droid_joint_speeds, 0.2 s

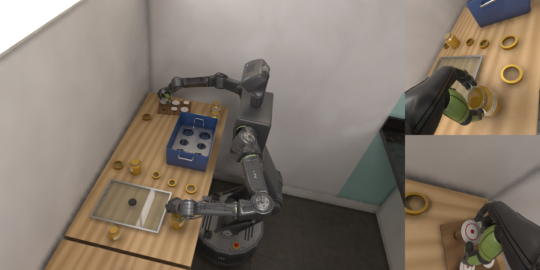R joints 60 46 -61 84 36 -78 65, 602 -337 77, 0 -1 -100, 86 -51 0, 30, tips 15 16 108, 16 78 109, 6 44 65, -11 42 57, -22 41 52. L joints 108 115 -115 104 113 -65 -63, 276 493 90, -1 0 -100, -70 71 1, 49, tips 15 -15 125, 24 -78 125, 6 -79 126, -10 -43 56, -22 -42 51. Torso joints 468. Base. Camera 101 1281 1348, 10 -73 -68, -97 -21 9

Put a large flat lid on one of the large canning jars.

[0.30, 0.04, 0.16, 0.14, 0.20, -0.40, -0.19, 0.85, 0.000, 0.000, 0.000, 0.000, 0.000, 0.000, 0.000, 0.000, 0.000, 0.000, 0.000, 0.000, 0.000, 0.000, 0.000, 0.00, 0.00, 0.00, 0.00, 0.00, 0.00, 0.00, 0.32, -0.001, 0.054, 0.000, 0.001, -0.054, 0.000, 0.000, -0.054, 0.001, -0.001, 0.007, 0.011, -0.002, 0.005, 0.009, 0.000, 0.000, 0.000, 0.00]
